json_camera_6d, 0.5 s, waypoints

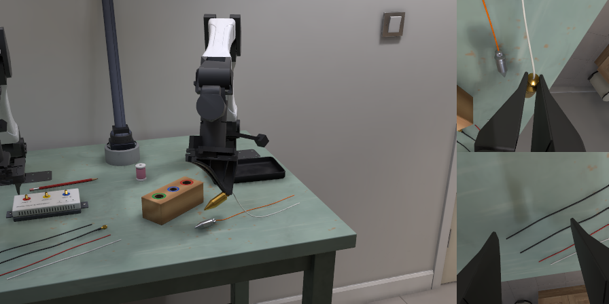R -475 83 1112, 1 92 40, 95 -13 28, 75. L 0 82 1184, -6 100 -2, 41 0 -91, 12. Camera 590, 0 -93 -36
{"right": {"position": [-0.475, 0.083, 1.112], "rotation": [-0.310, -0.377, 0.873, 0.951, -0.133, 0.281], "gripper": 0.075}, "left": {"position": [0.000, 0.082, 1.184], "rotation": [0.911, 0.060, 0.408, 0.408, 0.004, -0.913], "gripper": 0.012}}

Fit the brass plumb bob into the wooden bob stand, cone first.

{"right": {"position": [-0.475, 0.083, 1.112], "rotation": [-0.310, -0.377, 0.873, 0.951, -0.133, 0.281], "gripper": 0.075}, "left": {"position": [-0.056, 0.020, 1.216], "rotation": [0.960, -0.278, -0.021, -0.024, -0.008, -1.000], "gripper": 0.007}}
